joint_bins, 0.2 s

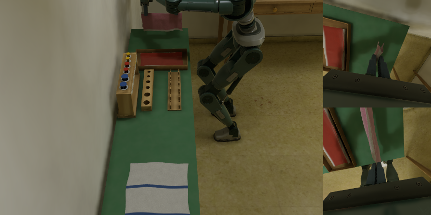R joints 89 27 -85 119 -89 94 -89, 348 -53 194, 0 0 -100, 1 -100 0, 2. L joints 88 -4 -82 56 83 -95 59, 530 -58 194, 2 1 -100, 0 -100 -1, 8. Torso joints 348. Base. Camera 339 1803 1195, 5 -72 -69, -100 -3 -4

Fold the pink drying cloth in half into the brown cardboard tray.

128 128 128 128 128 128 128 2 128 128 128 128 128 128 128 17 128 128 128 128
